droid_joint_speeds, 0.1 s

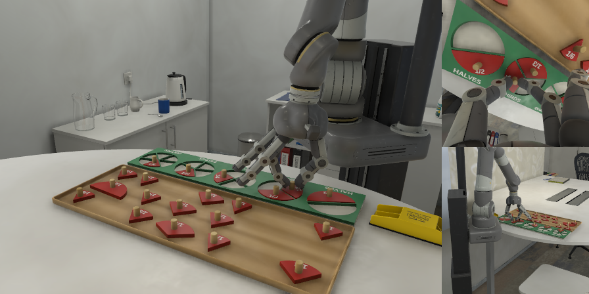R joints -65 1 -19 138 -15 46 51, 306 236 43, 4 -1 -100, 96 -26 4, 9, tips 0 -18 176, 30 114 166, 0 14 178, -30 120 161. Torso joints 920. Base. Camera 666 904 393, -26 -90 -35, -96 27 1

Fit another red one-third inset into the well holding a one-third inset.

[0.00, 0.00, 0.00, 0.00, 0.00, 0.00, 0.00, 0.95, 0.000, -0.012, 0.003, 0.000, -0.021, 0.026, 0.000, 0.013, 0.013, 0.000, 0.000, 0.000, 0.000, 0.000, 0.000, 0.00]
